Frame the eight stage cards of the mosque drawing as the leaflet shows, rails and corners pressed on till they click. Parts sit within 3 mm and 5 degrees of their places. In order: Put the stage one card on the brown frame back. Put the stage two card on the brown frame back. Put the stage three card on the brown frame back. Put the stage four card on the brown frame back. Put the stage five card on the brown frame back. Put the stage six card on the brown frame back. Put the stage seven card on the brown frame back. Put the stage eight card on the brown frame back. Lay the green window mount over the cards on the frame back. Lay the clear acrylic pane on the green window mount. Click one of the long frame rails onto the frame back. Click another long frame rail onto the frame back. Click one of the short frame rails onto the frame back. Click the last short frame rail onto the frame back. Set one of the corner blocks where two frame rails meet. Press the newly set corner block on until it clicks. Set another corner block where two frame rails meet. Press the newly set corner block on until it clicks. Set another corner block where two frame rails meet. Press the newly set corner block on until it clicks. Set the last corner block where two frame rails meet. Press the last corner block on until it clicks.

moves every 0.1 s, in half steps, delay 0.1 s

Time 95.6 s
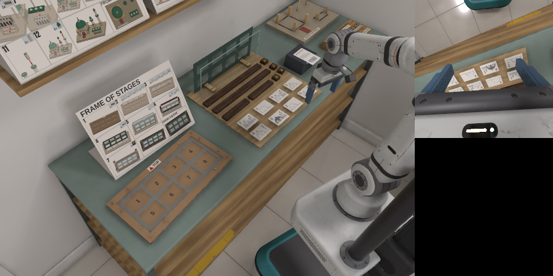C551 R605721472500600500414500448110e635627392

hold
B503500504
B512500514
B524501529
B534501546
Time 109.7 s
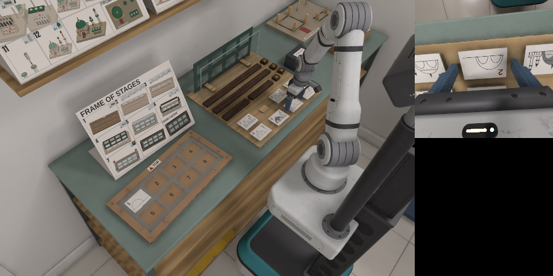C551 R602782522500600500432500427093e606643474

hold
R500500500
hold
R500500500
R500496500500500500494
R498478498
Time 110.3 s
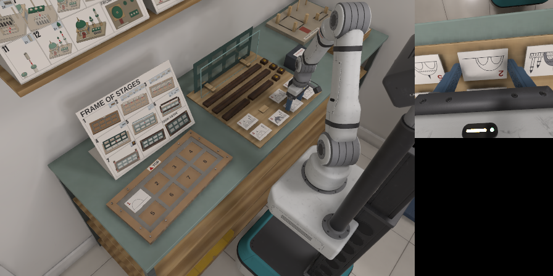C551 R602783522500600500432500427081e606644475

R489460491
R460450470
R428452450
R402462432500498500500
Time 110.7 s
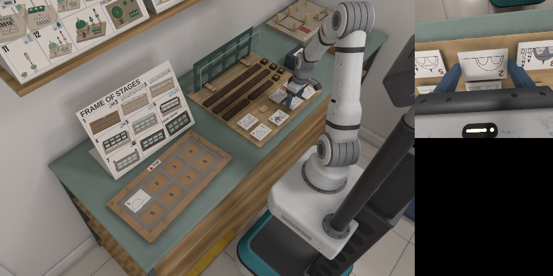C551 R599777520500600500432500427081e604640469

R389476424
R384488420
R382494419498498502500
R382498419
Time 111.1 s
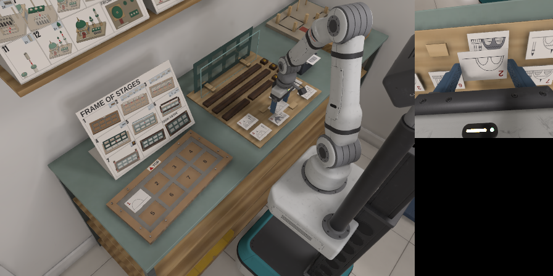C551 R578771505501600501433501426081e596635456

R382500417498498502500
R380500417
R380500417498498502500
R382500419498498502500
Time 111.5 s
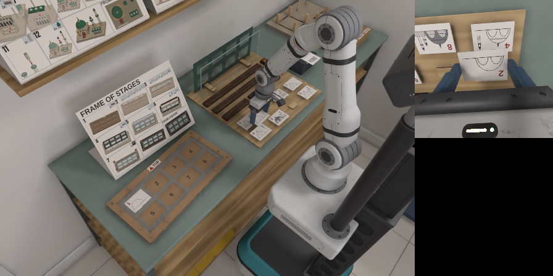C551 R555771489501600501433501425081e587634449

R382500419498498502500
R382498419498498502500
R380498417
R382500417498498502500
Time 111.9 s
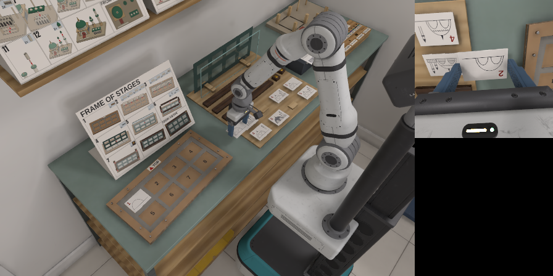C551 R532770472501600501435501424081e576635442

R382500417
R382500419498498500500
R380498419498498500500
R380500419
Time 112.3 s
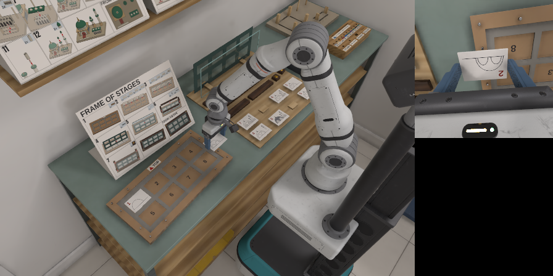C551 R509770455501600501435501424081e564639435

R382500419498498502500
R382502419
R382502419500498502500
R380508419500498502500
